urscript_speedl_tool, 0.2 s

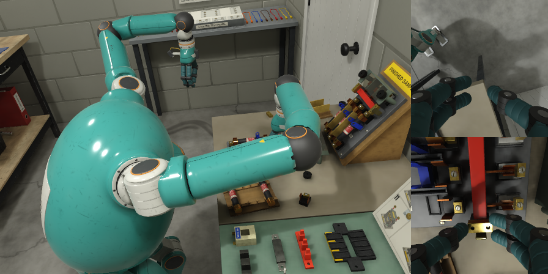R 183 707 855, 0 100 1, 100 0 2, 26, tips 0 -22 145, 12 20 146, -12 22 146. L -119 603 1207, -1 100 0, 34 1 94, 19, tips 0 18 145, 12 -18 147, -12 -17 147. Base. Camera 772, -6 59 81, 99 11 0

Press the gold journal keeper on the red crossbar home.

speedl(in_tool([0.000, 0.000, 0.000, 0.00, 0.00, 0.00]), a=5) # right
rq_move(182) # right
set_thumb([0.000, -0.011, 0.000]) # right
set_index([0.000, 0.011, 0.000]) # right
set_middle([0.000, 0.010, 0.000]) # right
speedl(in_tool([0.000, 0.000, 0.000, 0.00, 0.00, 0.00]), a=5) # left
rq_move(218) # left
set_thumb([0.000, 0.000, 0.000]) # left
set_index([0.000, 0.000, 0.000]) # left
set_middle([0.000, 0.000, 0.000]) # left
set_base([0.000, 0.000, 0.00])
